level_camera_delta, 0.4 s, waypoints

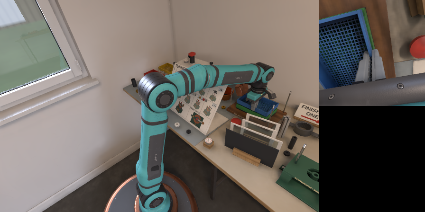R 429 677 766, 2 100 3, -81 3 -58, 3. Base. Camera 754, -9 60 79, 99 15 0

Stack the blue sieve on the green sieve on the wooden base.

R500502496498500501501
